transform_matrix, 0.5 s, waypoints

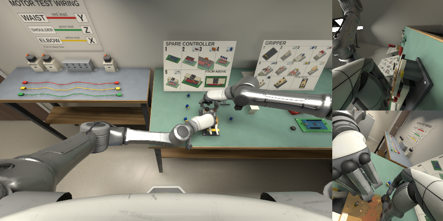R 566 -228 917, 1 4 -100, 41 91 4, 9, tips 17 32 123, 18 69 124, 7 47 80, -11 43 71. L 514 -223 916, 74 -32 -59, 0 88 -47, 0, tips 23 -48 87, 18 -55 135, 7 -47 80, -11 -43 71. Base. Head 0 55. Camera 126 -1 1530, 57 0 -82, 0 -100 0
right matrix: -0.911 0.413 0.013 0.566 0.413 0.910 0.037 -0.228 0.004 0.039 -0.999 0.917; gripper: 0.009; thumb: 0.017 0.032 0.123; index: 0.018 0.069 0.124; middle: 0.007 0.047 0.080; ring: -0.011 0.043 0.071
left matrix: -0.672 -0.005 0.740 0.514 -0.355 0.880 -0.316 -0.223 -0.650 -0.475 -0.593 0.916; gripper: 0.000; thumb: 0.023 -0.048 0.087; index: 0.018 -0.055 0.135; middle: 0.007 -0.047 0.080; ring: -0.011 -0.043 0.071
base: 0.000 0.000 0.000
head: 0.001 0.959

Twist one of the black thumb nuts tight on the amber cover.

right matrix: -0.722 0.692 0.023 0.565 0.692 0.721 0.024 -0.227 0.000 0.033 -0.999 0.914; gripper: 0.000; thumb: 0.020 0.060 0.111; index: 0.022 0.047 0.112; middle: 0.007 0.047 0.074; ring: -0.011 0.044 0.066
left matrix: -0.672 -0.004 0.741 0.514 -0.349 0.883 -0.312 -0.223 -0.653 -0.469 -0.595 0.911; thumb: 0.023 -0.047 0.087
head: 0.003 0.959
